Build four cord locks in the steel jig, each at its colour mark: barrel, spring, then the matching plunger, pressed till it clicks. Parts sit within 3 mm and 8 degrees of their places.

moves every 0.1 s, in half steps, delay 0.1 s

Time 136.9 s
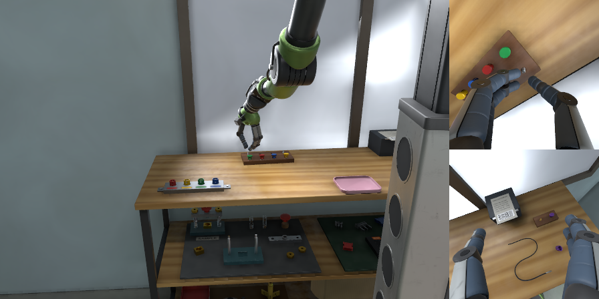C520 R668574527520571568596500472126t500425646i512574647m488574647e655545400 L520612566500600501427499568012t500515646i512486646m488486646e541527472

L501520498
L501526498
L501524496
L501516496
hold
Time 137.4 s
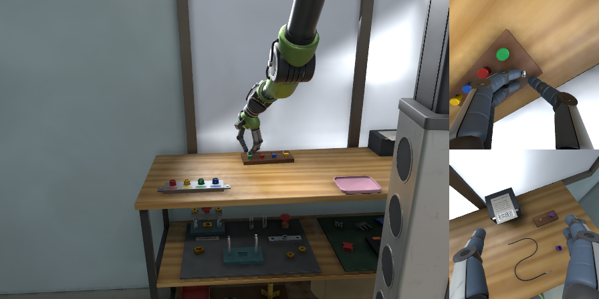C520 R668574527520571568596500472126t500425646i512574647m488574647e655545400 L520617566500600501427499568012t500515645i512486646m488486646e540525475

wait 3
Lt500501500
Lt500496500i500504500m500504500
Lm500505500
Lt500495500i500504500
Lt500495500i500505500m500505500
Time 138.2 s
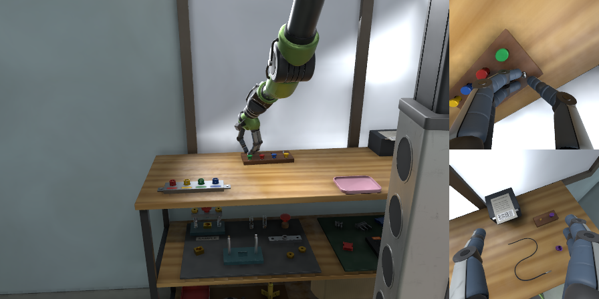C520 R668574527520571568596500472126t500425646i512574647m488574647e655545400 L520617566500600501427499568006t500512645i512489646m488489647e540525475

Lt500495500m500505500
Lt500495500i500505500m500505500
Lt500498499i500501499m500501499
Lt500499499
Li500501499
